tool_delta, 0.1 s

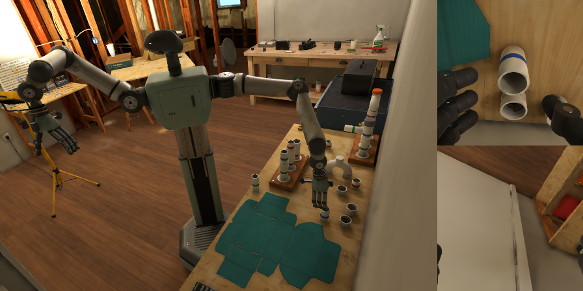R -710 497 836, 1 99 -16, 100 -1 -2, 126, tips 0 -75 145, 23 74 147, 0 74 147, -23 74 147. L 383 967 884, 16 98 -9, 52 -1 86, 59, tips 0 39 145, 23 -38 147, 0 -38 146, -23 -38 147. Base. Camera 1102, -7 55 83, 99 13 0

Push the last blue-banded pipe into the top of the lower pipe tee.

R500500500m500500500r500500500 L489505517500492500501t500500500m500500500r500500500 B500500500
